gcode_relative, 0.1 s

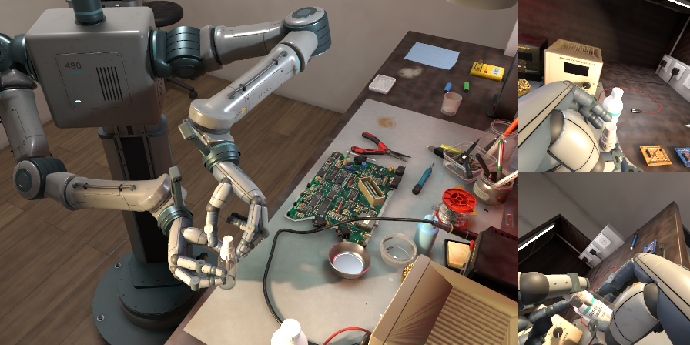R 600 283 106, 48 88 -2, 88 -48 0, 24, tips 12 27 122, 24 64 123, 6 67 122, -8 28 64, -17 30 56. L 591 293 154, 72 -33 -61, -44 -90 -3, 36, tips 15 -22 122, 24 -73 123, 6 -73 123, -8 -31 78, -18 -32 70. Camera 1054 306 694, -76 6 -65, 7 100 0

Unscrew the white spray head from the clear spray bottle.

T1 G91 G1 X0.0 Y0.0 Z0.0 A0.0 B0.0 C0.0 S8.6
T2 G91 G1 X0.0 Y0.0 Z0.0 A0.0 B0.0 C0.0 S36.1
